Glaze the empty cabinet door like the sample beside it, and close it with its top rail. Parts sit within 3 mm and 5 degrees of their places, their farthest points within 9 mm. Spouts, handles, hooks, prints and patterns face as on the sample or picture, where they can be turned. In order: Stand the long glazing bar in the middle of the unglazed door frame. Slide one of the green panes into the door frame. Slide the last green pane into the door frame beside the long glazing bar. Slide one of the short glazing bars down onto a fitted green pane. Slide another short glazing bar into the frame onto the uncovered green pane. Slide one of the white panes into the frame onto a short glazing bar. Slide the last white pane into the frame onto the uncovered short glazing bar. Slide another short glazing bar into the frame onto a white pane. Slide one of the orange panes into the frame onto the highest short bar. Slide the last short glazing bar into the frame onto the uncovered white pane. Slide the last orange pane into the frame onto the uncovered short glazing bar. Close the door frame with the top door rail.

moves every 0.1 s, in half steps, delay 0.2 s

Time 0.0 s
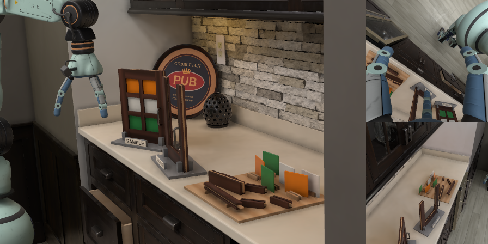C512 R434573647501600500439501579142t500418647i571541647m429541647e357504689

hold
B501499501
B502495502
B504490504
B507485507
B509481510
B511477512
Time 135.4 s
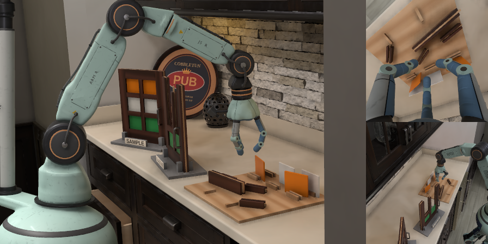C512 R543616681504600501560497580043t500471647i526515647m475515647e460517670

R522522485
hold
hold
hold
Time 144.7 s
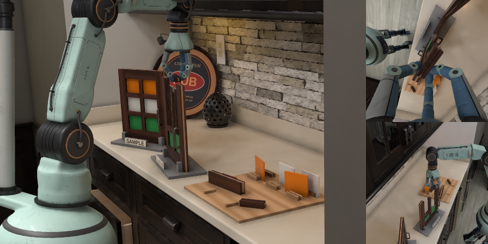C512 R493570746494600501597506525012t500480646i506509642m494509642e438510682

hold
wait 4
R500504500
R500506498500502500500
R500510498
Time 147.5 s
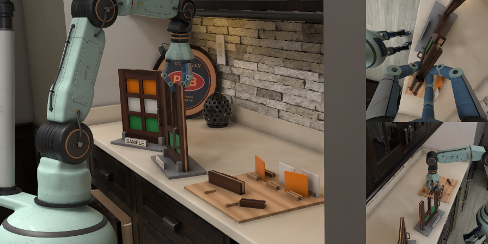C512 R493578745494600500597506522012t500480646i506509642m495509641e438510682

hold
hold
hold
hold
hold
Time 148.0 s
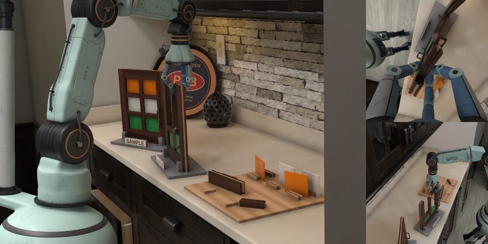C512 R493579745494600501597506522012t500480646i506509642m495509641e438510682

Rt500509496i496495497m503494497
Rt500501500i499500500m501500500
Rt500498500i502501500m498501500
Rt500496499i503502500m496502500
Rt500497499i503502500
hold
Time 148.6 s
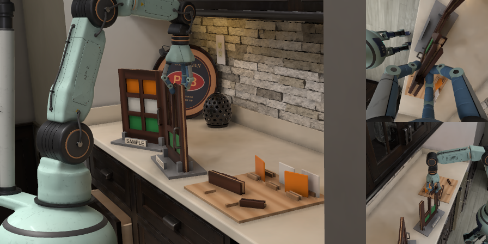C512 R494580745494600500597506521016t500477647i508510642m494510642e438510682

Ri504501501m495501501
Ri507501502m492501503
Ri508501503m491501504
Ri507501503m492501503
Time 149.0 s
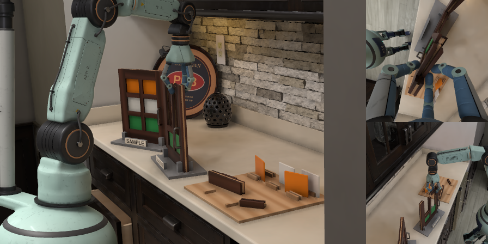C512 R494580745494600500597506522022t500475646i512511643m489512642e438510682

R499498504i505501502m495501502
R497496512501498496500m496500501
R496494518499496494500i502500501
R495494519499496494500
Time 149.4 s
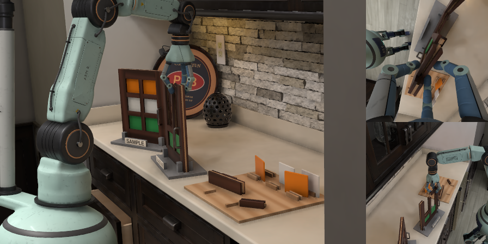C512 R493579745494600500597506522032t500475646i520512646m480513646e438510682

R495494521499496496500
R495494519499496494500
R496496516
R498496508500498498500
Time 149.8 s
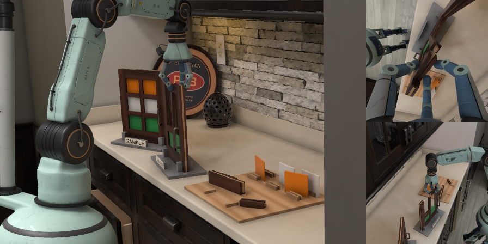C512 R493578750498600500597502525033t500475646i521513647m479512646e438511684

Rt500501501
hold
Rt500499500i496497500m509495501
hold
Ri495497500m504498500
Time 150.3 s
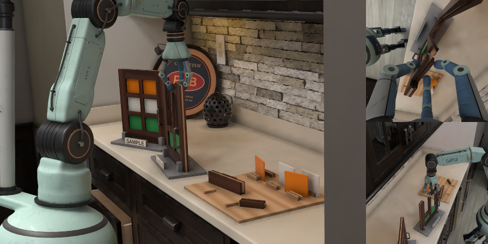C512 R492577751500600500597500526034t500474647i521513647m479512646e438511684

Ri495497500m503498499
Ri495497500
Rt500504499i495498498m506496498
Rt500505500i498499500m501499500
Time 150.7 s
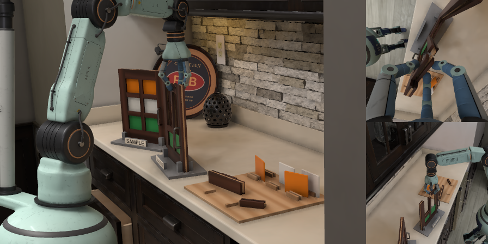C512 R492577751500600500597500526025t500473647i516509647m485508647e438511684

Rt500506500i497498499m502499500
Rt500507497i490494495m508495495
Rt500513493i482489489m517490489
Rt500516492i481488487m519488487
